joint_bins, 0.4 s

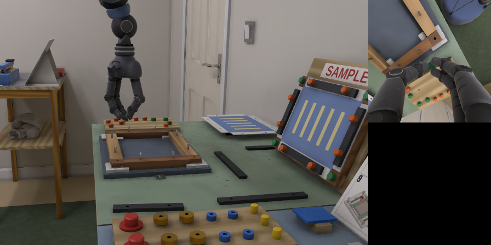R joints 114 -10 -107 97 -65 20 45, 581 310 84, 1 0 -100, -89 45 -1, 5, tips 0 -14 177, 15 13 178, -15 13 178. Torso joints 624. Base. Camera 732 -896 339, 3 97 -23, 100 -2 3

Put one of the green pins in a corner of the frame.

134 136 127 152 135 124 87 0 128 128 128 128 128 128 128 128 128 128 128 128 128
